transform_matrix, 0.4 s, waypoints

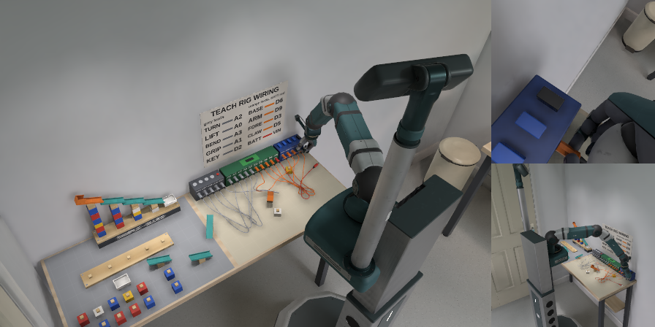R 611 -297 34, 27 51 -82, -9 -83 -55, 0, tips 16 36 106, 18 56 108, 6 44 68. Base. Camera -348 838 1449, 53 -45 -71, -63 -77 1
matrix: 0.959 -0.093 0.268 0.611 -0.223 -0.833 0.507 -0.297 0.176 -0.545 -0.819 0.034; gripper: 0.000; thumb: 0.016 0.036 0.106; index: 0.018 0.056 0.108; middle: 0.006 0.044 0.068
base: 0.000 0.000 0.000

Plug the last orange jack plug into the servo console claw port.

matrix: 0.959 -0.090 0.268 0.619 -0.220 -0.835 0.505 -0.297 0.179 -0.543 -0.820 0.034; thumb: 0.019 0.050 0.098; index: 0.022 0.041 0.098; middle: 0.006 0.044 0.064
